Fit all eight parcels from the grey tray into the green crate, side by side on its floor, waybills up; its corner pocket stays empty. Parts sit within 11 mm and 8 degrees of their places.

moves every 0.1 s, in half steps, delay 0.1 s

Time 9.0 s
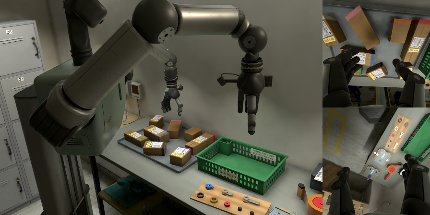C522 R559597462499600499519501598126t500425645i523574647m500574647r477574647e495517420 L504670662500600500572500431080t500550645i523452647m500452647r477452647e459546624

L436538603500472500500
L438540603500472500500
L439540601502474501500
L445538591503480499500
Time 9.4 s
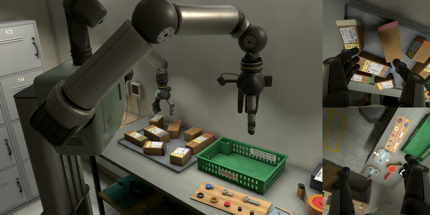C522 R559597462499600499518501598126t500425645i523574647m500574647r477574647e495517420 L491679685500600499585500448081t500550645i523452647m500452647r477452647e462558627

L453534575503486499500
L468524550502492501500
L479514529502496501500
L488504511
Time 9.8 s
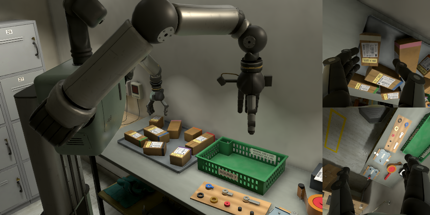C522 R559597462499600499518501598126t500425645i523574647m500574647r477574647e495517420 L483686699500600499590500456081t500550645i523452647m500452647r477452647e465575628

hold
hold
hold
hold
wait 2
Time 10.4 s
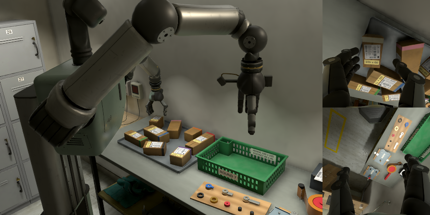C522 R559597462499600499519501598126t500425645i523574647m500574647r477574647e495517420 L482687700500600500590500456081t500550645i523452647m500452647r477452647e466577628

L495496496
hold
L497496497
hold
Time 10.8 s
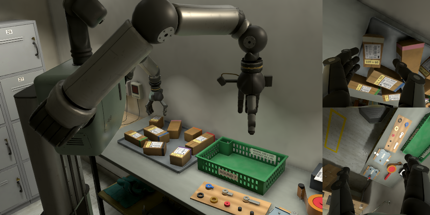C522 R559597462499600499519501598126t500425645i523574647m500574647r477574647e495517420 L482687700500600500590500456081t500550645i523452647m500452647r477452647e466576628

hold
L489512502t500496500i500503500m500503500r500503500
L482524509t500494500i500505500m500505500r500505500
L487528508
L494526498t500497500i500505500m500505500r500505500
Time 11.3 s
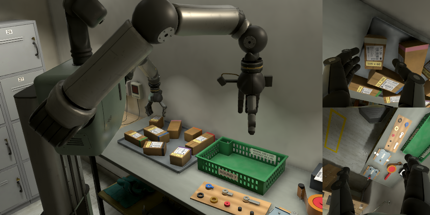C522 R559597461499600499519501598126t500425645i523574647m500574647r477574647e495517420 L480690702500600500590500456077t500548645i523454647m500454647r477454647e466581627

L493526491i500505500m500505500r500505500
L496520494t500499500i500505500m500505500r500505500
L495514496t500498500i500505500m500505500r500505500
Lt500496500i500505500m500505500r500505500
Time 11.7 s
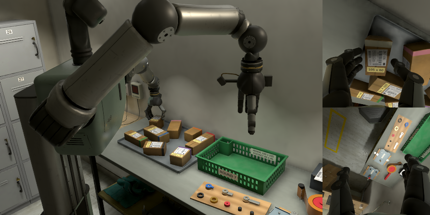C522 R559597462499600499519501598126t500425645i523574647m500574647r477574647e495517420 L479696702500600500590500456068t500545645i523459647m500459647r477459647e465590626

Lt500496500i500505500m500505500r500505500
Lt500496500i500505500m500505500r500505500
Lt500495500i500505500m500505500r500505500
Lt500495500i500505500m500505500r500505500
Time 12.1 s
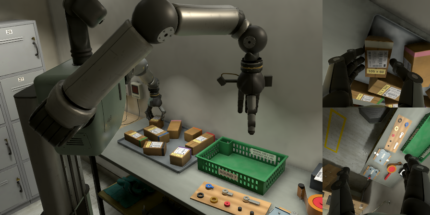C522 R559597462499600499519501598126t500425645i523574647m500574647r477574647e495517420 L479697702500600500590500456059t500542645i523465647m500465647r477465647e465592626

Lt500500499i500505500m500505500r500505500
Lt500498500i500501500m500501500r500501500
Lt500494499i500501500m500501500r500501500
Lt500489498i500502499m500502499r500502499
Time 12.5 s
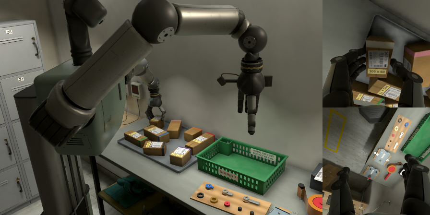C522 R559597462499600499519501598126t500425645i523574647m500574647r477574647e495517420 L479697702500600500590500456056t500541645i523468647m500468647r477468647e465592626

Li500503499m500503499r500503499
Lt500490499i500505499m500505499r500505499
hold
L498496495
L498494493
hold
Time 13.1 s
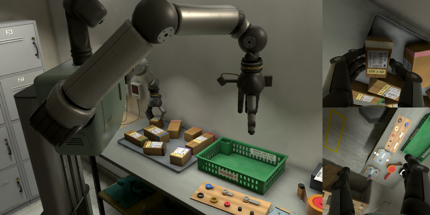C522 R559597462499600499519501598126t500425645i523574647m500574647r477574647e495517420 L479697702500600500590500456054t500539645i523467647m500467647r477467647e465592626

hold
hold
L499482497
L501468496
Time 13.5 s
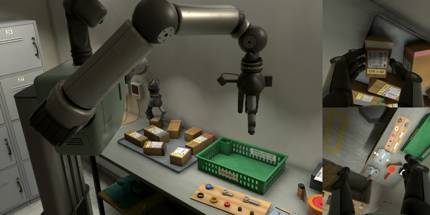C522 R559597462499600499519501598126t500425645i523574647m500574647r477574647e495517420 L479696702500600500590500456054t500539645i523467647m500467647r477467647e465591626

L503462499
L503464499503500499500
L498468493502500501500
L498470489
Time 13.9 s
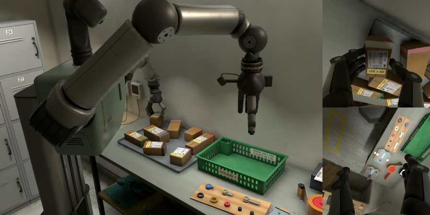C522 R559597462499600499519501598126t500425645i523574647m500574647r477574647e495517420 L480690702501600501590500456054t500539645i523467647m500467647r477467647e466582627

L499470491498500499500
L499470496
L499472496e496492501
L499470496e492492504
